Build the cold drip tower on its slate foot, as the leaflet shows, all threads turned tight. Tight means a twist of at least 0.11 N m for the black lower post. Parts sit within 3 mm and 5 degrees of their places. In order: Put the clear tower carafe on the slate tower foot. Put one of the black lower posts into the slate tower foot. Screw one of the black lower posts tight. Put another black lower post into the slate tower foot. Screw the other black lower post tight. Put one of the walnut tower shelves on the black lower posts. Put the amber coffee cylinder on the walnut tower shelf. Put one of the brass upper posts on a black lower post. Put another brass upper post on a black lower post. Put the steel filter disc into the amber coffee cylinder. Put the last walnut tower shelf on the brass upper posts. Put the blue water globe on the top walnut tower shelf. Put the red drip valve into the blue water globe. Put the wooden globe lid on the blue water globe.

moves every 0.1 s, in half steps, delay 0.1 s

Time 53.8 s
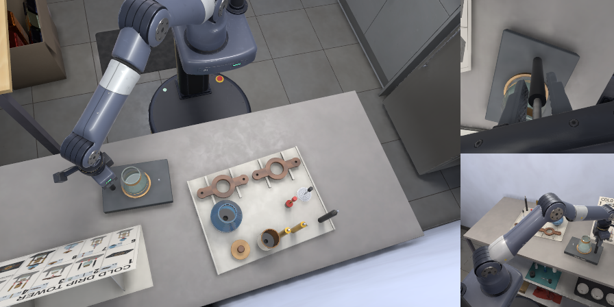C567 R431747326500600500425500567027e466653395

hold
hold
R501498502498502501473
hold
R501498502500500500500
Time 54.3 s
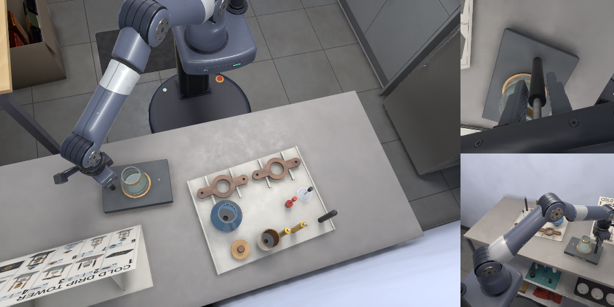C567 R431747326500600500424500565025e466653395

hold
R501500502500508500500
R501500502500546500500
R501500502500586500500
R501500502500606500500
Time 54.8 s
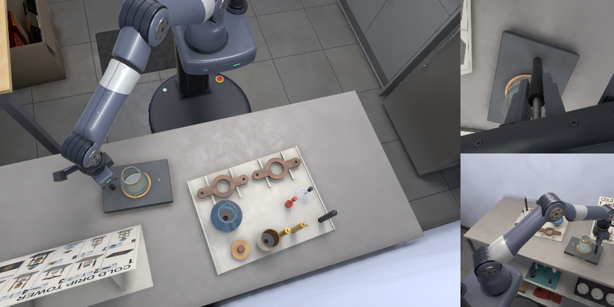C567 R431747326500600500435500576017e466653395

R501500502499610498500
R501500502499610498500
R501500502499610498500
R501500502499610498500
R501500502497610499500
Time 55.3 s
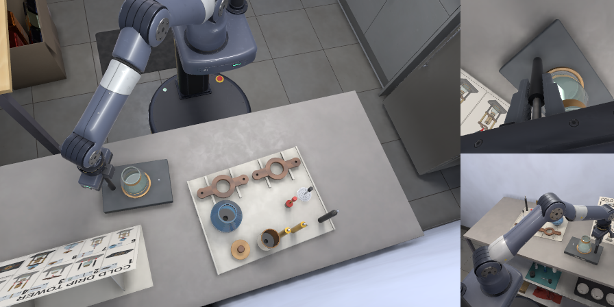C567 R431747326500600500531500595017e466653395

R501500502497610499500
R501500502497610499500
R501500502497610499500
R501500502497610499500
R501500502497610499500
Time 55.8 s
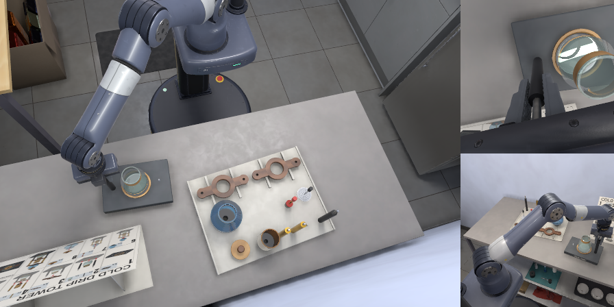C567 R431747326500600501598500522017e466654395

R501500502496610500500
R501500502496610502500
R501500502498612501500
R501500502498610501500
R501500502498610501500
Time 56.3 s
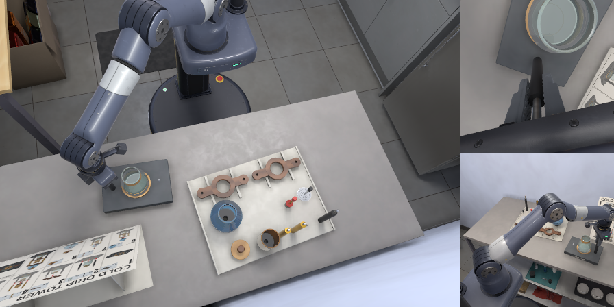C567 R431747326500600501569500427017e466654395

R501500502498610501500
R501500502498610501500
R501500502498612501500
R501500502498610501500
R501500502498610501500
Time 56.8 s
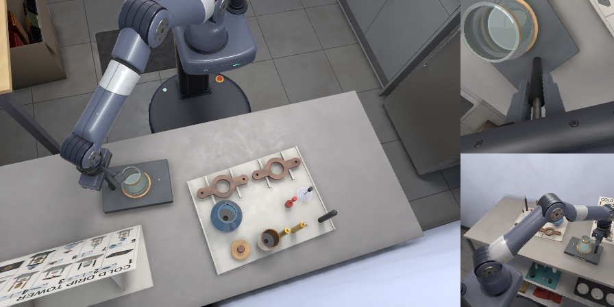C567 R431747326501600501472501404017e466654395

R501500502498612501500
R501500502498610501500
R501500502498610501500
R501500502498608501500
R501500502498602501500
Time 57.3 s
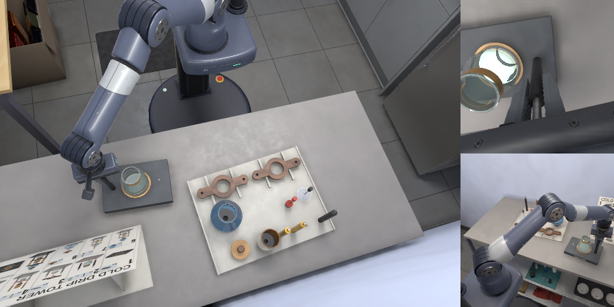C567 R431747326501600500403501476017e466654395

R501500502498564501500
hold
R501498502500504500500
hold
hold
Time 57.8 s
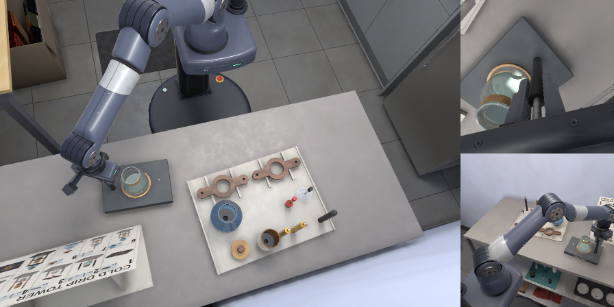C567 R431747326500600500403500525017e466654395

R501498502498498501510
hold
R500498500500500500500
hold
R501500502500494500500
